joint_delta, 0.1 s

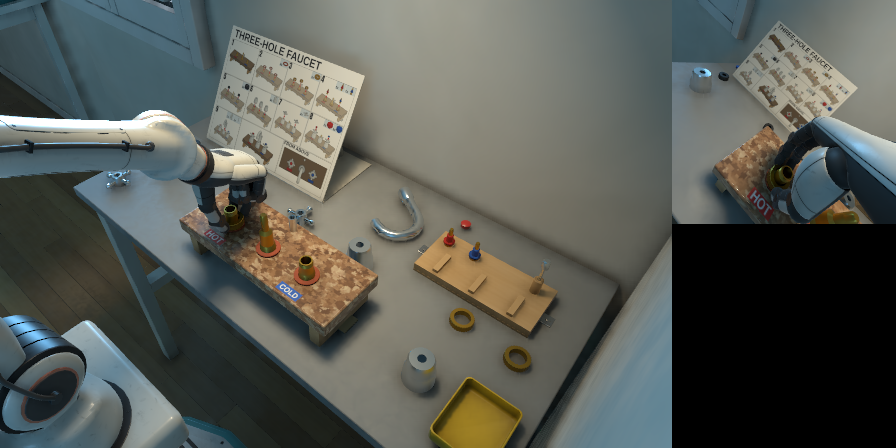R joints -9 -18 139 2 26 -18, 480 105 112, -1 1 -100, 97 25 -1, 35, tips 17 38 176, 35 94 178, 8 95 179, -15 61 79, -32 59 72. Torso joints 392. Base. Camera 86 -519 777, 54 47 -70, 66 -76 -1

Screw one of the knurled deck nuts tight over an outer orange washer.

R499499500492500512501t500499500i500501500m500501500r500500500l501500501 B500500500
